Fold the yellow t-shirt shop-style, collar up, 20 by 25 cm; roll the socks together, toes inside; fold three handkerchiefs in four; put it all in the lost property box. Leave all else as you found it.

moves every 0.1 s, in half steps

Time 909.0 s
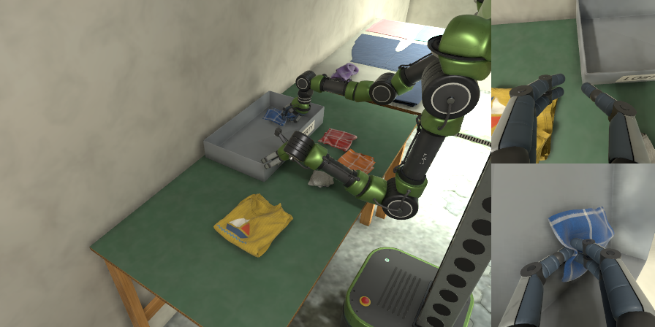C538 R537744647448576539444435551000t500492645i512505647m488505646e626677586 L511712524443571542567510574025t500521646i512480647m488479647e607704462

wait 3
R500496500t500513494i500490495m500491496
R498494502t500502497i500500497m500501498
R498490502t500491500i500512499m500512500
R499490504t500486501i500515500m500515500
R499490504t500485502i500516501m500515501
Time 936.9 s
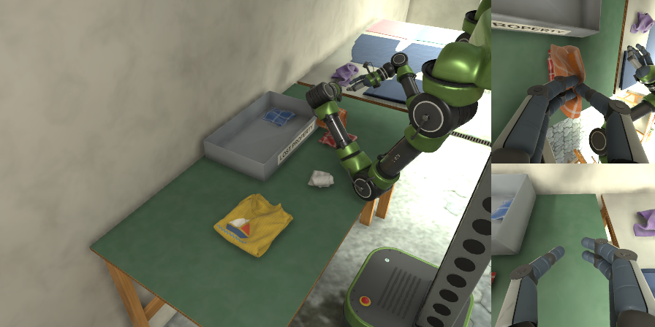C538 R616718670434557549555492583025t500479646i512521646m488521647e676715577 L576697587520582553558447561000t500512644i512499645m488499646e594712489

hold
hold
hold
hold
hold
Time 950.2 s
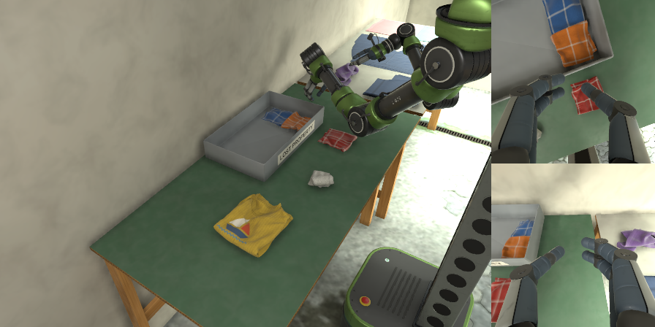C538 R616685669434557549555492583025t500479646i512521646m488521647e676682577 L564697612487596526589500546024t500521645i512480647m488480646e589665513

L567540469484532530500
L563540472486532530500
L561540472485532528500
L555540475486534520500
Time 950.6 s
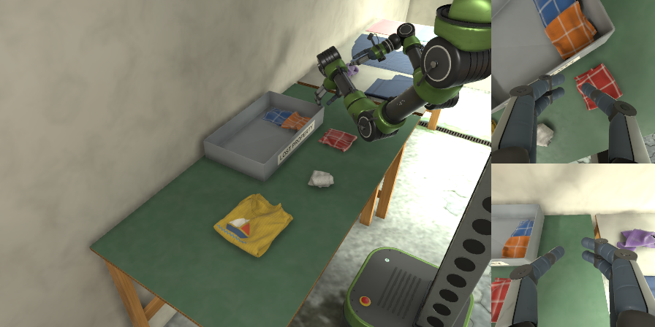C538 R616685669434557549556492583025t500479646i512521646m488521647e676682577 L574704607475594521594519528024t500521645i512480647m488480646e597669511

L553542475485536512500
L550542479486538504500
L550544479486538500500
L550546479486538500500
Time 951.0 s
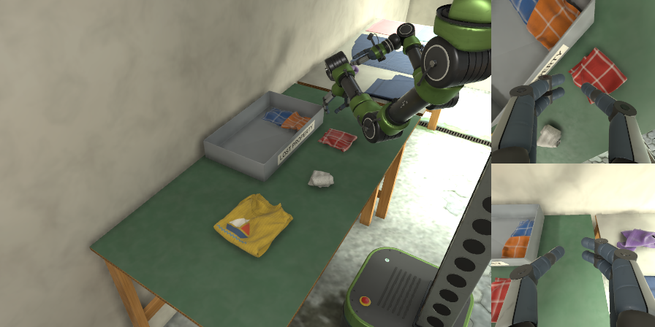C538 R616685669434557549555492583025t500479646i512521646m488521647e676682577 L582711604476595519597523506024t500521645i512480647m488480646e601670510

L548546482488538500500
L546546482488536500500
L544544482488536500500
L540544483486536500500
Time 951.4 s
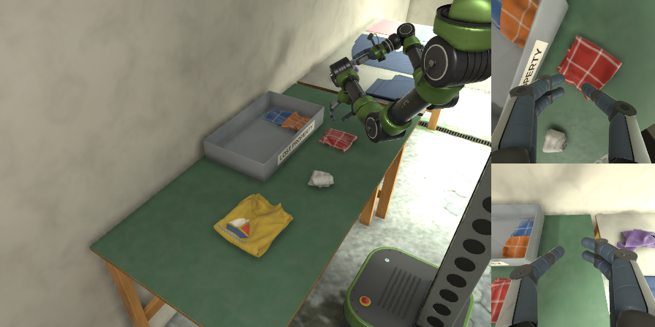C538 R616685669434557549556492583025t500479646i512521646m488521647e676682577 L589719601480596517596523484024t500521645i512480647m488480646e603670511

L538544483486538500500
L534544485486538500500
L532542484486538498500
L526540484487532496500
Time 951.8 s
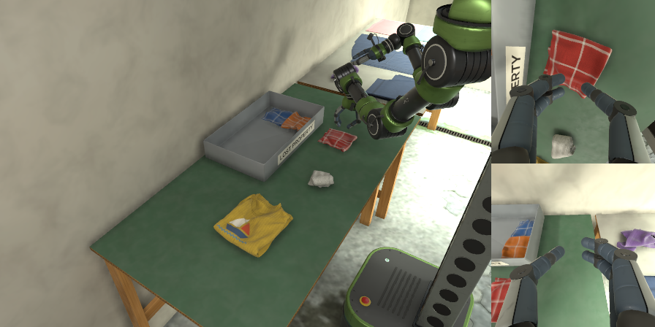C538 R616685669434557549556492583025t500479646i512521646m488521647e676682577 L595726599483598513590520463024t500521645i512480647m488480646e605669513

L524540485489526493500
L522540485491520491500
L520538485491518491500
L518538486491518491500
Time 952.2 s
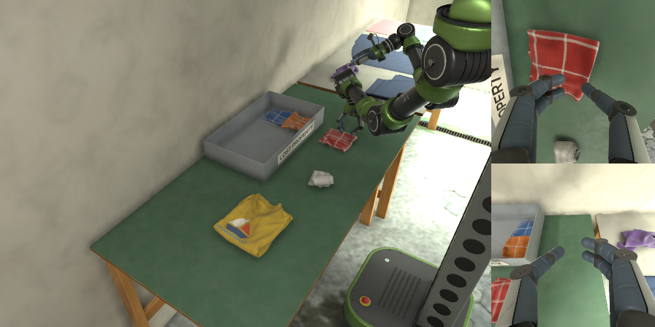C538 R616685669434557549556492583025t500479646i512521646m488521647e676682577 L599733597489599509586514451024t500521645i512480647m488480646e605667515

L517536488491518491500
L515538488491518489500
L513534490491518489500
L507524491
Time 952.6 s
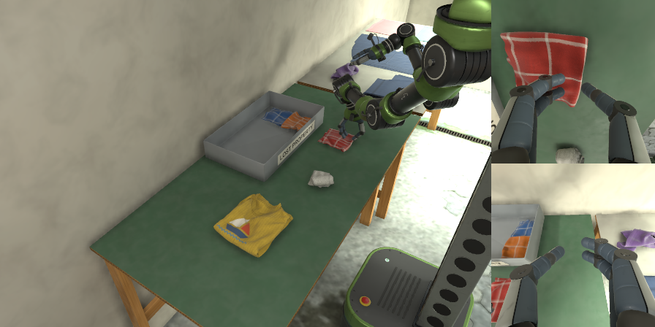C538 R616685669434557549556492583025t500479646i512521646m488521647e676682577 L601738596494600505582507443024t500521645i512480647m488480646e604664519

L503512494
hold
hold
hold
L502506500498500498500
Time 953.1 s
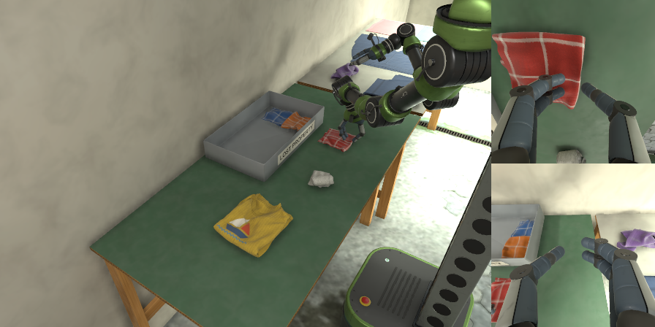C538 R616685669434557549555492583025t500479646i512521646m488521647e676682577 L601740595496600503580505440024t500521645i512480647m488480646e604663521

L502516502
L502522502498500496500
L502524502497500494500
L502526502497500494500
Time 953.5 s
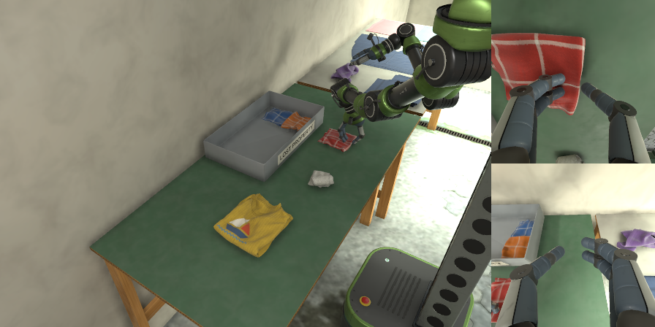C538 R616685670434557549556492583025t500479646i512521646m488521647e676682577 L602744596498600501580502440024t500521645i512480647m488480646e603659524

L502522502497500494500
L502516500
hold
hold
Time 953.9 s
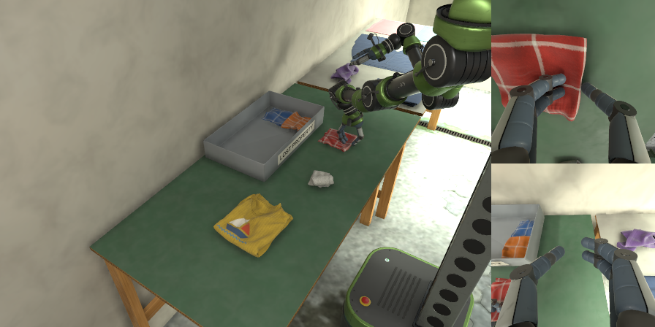C538 R616685669434557549555492583025t500479646i512521646m488521647e676682577 L602746597500600500580500440024t500521645i512481646m488481646e602653530

hold
Lm500499501
hold
L503502494t500495500i500504500m500503501
Lm500504500
hold
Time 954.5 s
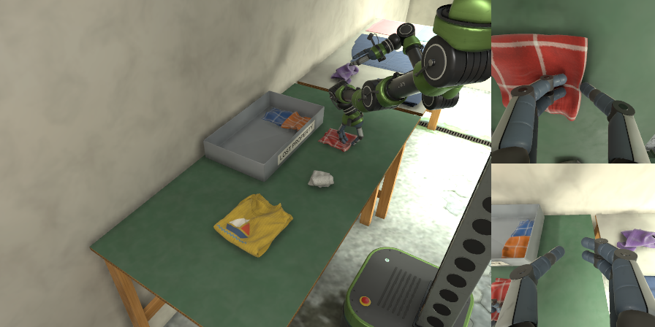C538 R616685669434557549555492583025t500479646i512521646m488521647e676682577 L602746597500600501580500440018t500518645i512483646m488483646e602653530

Lt500495500i500504500m500504500
Lt500495500
Li500504501m500503501
Lt500495500m500504501
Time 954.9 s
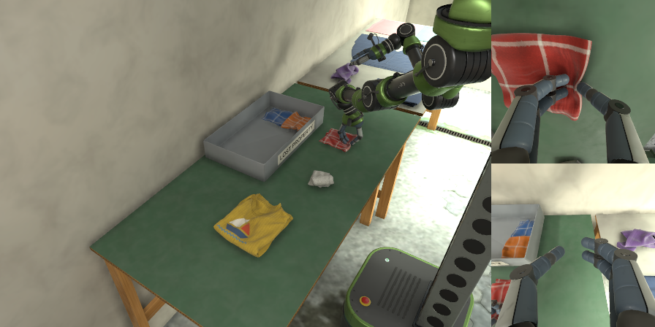C538 R616685669434557549556492583025t500479646i512521646m488521647e676682577 L602746597500600501580500440012t500514646i512486646m488485646e602653530

Lt500494499i500504500
Lt500494500i500506500m500505500
Lt500495500m500506500
Lt500495500i500505500
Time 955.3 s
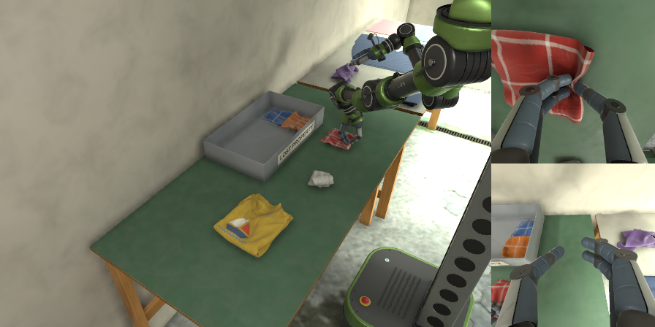C538 R616685669434557549555492583025t500479646i512521646m488521647e676682577 L602746597500600501580500440002t500509646i512490647m488489647e602653530

Lt500494500i500505500m500505500
Lt500494500i500506500m500506500
Lt500498499i500504499
Li500501499m500506499
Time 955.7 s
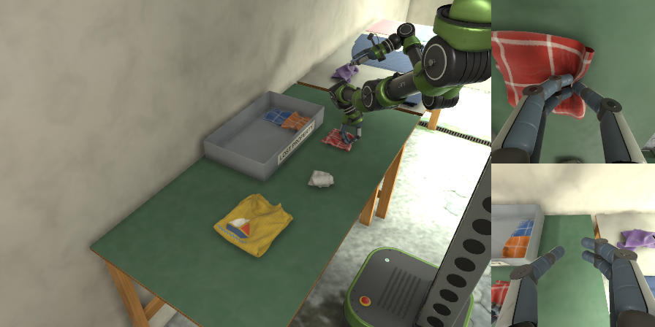C538 R616685669434557549555492583025t500479646i512521646m488521647e676682577 L602746597500600501580500440000t500507647i512492648m488493648e602653530

Lt500495498i500504499m500503499
Lt500489496i500508497m500506497
Lt500483492i500512495m500510495
Lt500480490i500515494m500513494
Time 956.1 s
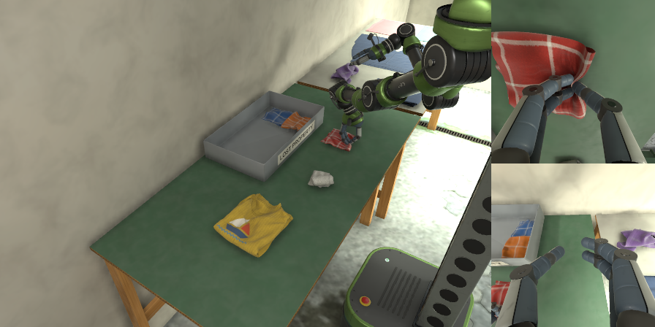C538 R616685669434557549555492583025t500479646i512521646m488521647e676682577 L602746597500600501580500440000t500506647i512492647m488494647e602653530

Lt500481490
Li500514494
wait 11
L499496496501500504500
L499484494505500507500
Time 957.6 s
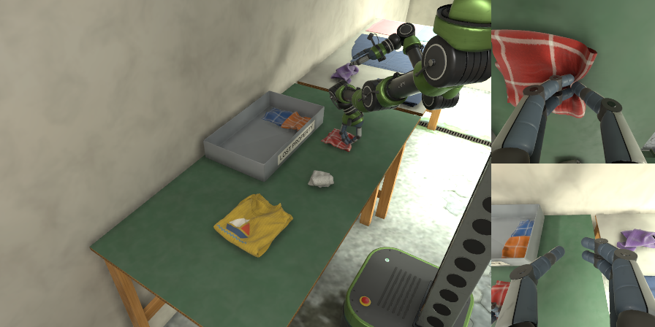C538 R616685669434557549555492583025t500479646i512521646m488521647e676682577 L602746597500600501580500440000t500505646i512493647m488494647e602653530

L498472496507500511500
L495462495509500511500
L494456499508500513500
L492454499508500513500
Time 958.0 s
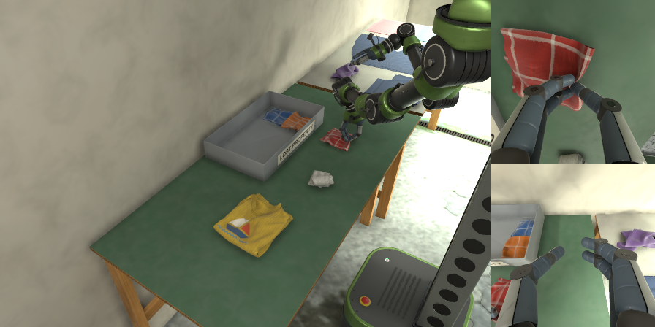C538 R616685669434557549555492583025t500479646i512521646m488521647e676682577 L601741597494600505580508440000t500505646i512494647m488494647e604662522

L488450504510498515500
L485446506514494514500
L481442507516490516500
L477438507516488516500
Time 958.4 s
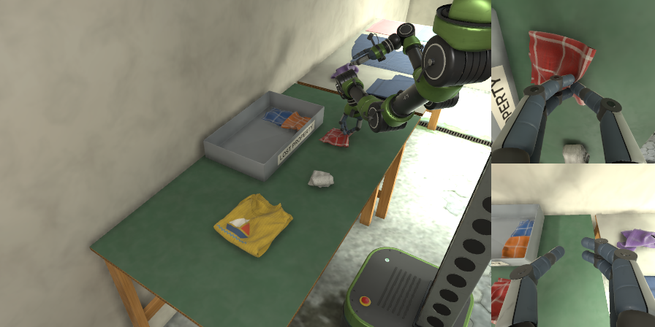C538 R616685670434557549555492583025t500479646i512521646m488521647e676682577 L599733598486598511580518443000t500505646i512494647m488494647e606666517

L475436507514488516500
L475434509514486516500
L477436507515478510500
L476438505517468506500
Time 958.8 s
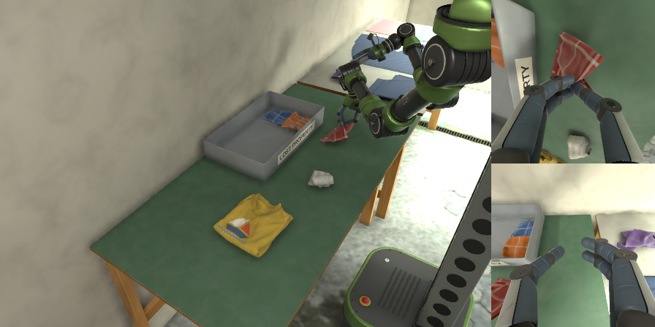C538 R616685669434557549555492583025t500479646i512521646m488521647e676682577 L594722600476596518583529452000t500505646i512494647m488494647e606669513

L478438503518460500500
L478436501518458498500
L478438499518458498500
L480440499516460498500
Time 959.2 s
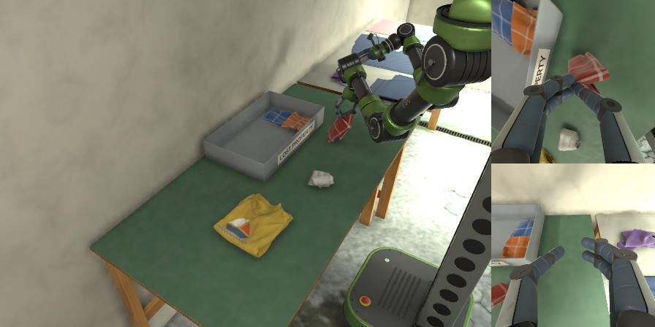C538 R616685669434557549555492583025t500479646i512521646m488521647e676682577 L591714601473594521590532472000t500505646i512494647m488494647e605671510

L486456498512470498500
hold
hold
hold
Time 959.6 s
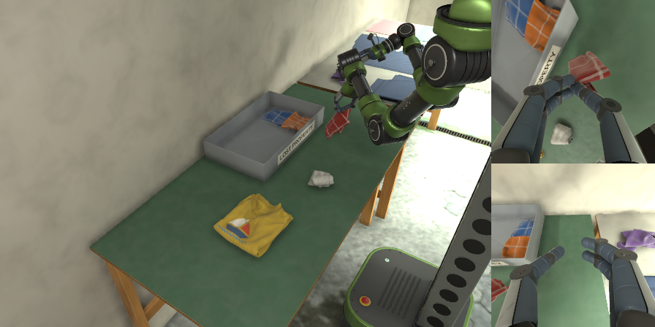C538 R616685669434557549555492583025t500479646i512521646m488521647e676682577 L589707601470593522594533488000t500505646i512494647m488494647e605672509

hold
hold
hold
hold
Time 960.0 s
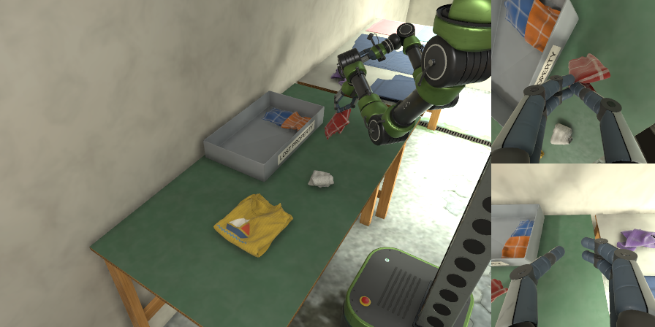C538 R616685669434557549555492583025t500479646i512521646m488521647e676682577 L589707601470593522594533488000t500504646i512494647m488494647e605672509

hold
hold
hold
hold
